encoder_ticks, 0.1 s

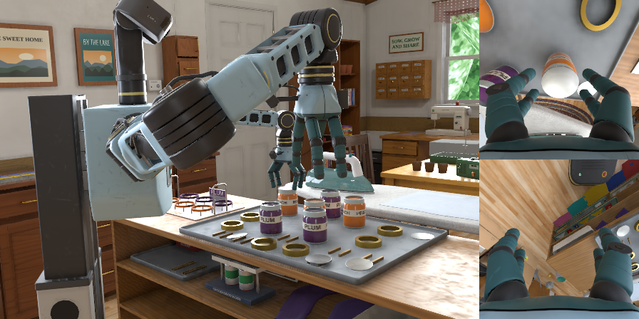R joints 129 76 -98 114 -68 114 132, 368 -330 315, 0 0 -100, 0 100 0, 112, tips 19 -66 131, 19 66 131, -19 66 131, -19 -66 131. L joints 103 62 -112 64 100 -83 -47, 526 493 117, 0 0 -100, -68 74 0, 67, tips 19 42 131, 19 -42 131, -19 -41 131, -19 42 131. Torso joints 700. Base. Camera 112 -1116 445, 15 98 -14, 99 -16 -4
3521,2914,937,3348,1277,3340,3552,112,19,-66,131,19,66,131,-19,66,131,-19,-66,131,3218,2755,770,2778,3187,1109,1511,67,19,42,131,19,-42,131,-19,-41,131,-19,42,131,700,0,0,2048

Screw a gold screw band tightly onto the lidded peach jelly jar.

3522,2914,938,3348,1279,3342,3553,112,19,-66,131,19,66,131,-19,66,131,-19,-66,131,3275,2808,749,2867,3172,1086,1738,67,19,42,131,19,-43,131,-19,-42,131,-19,41,131,699,0,0,2048
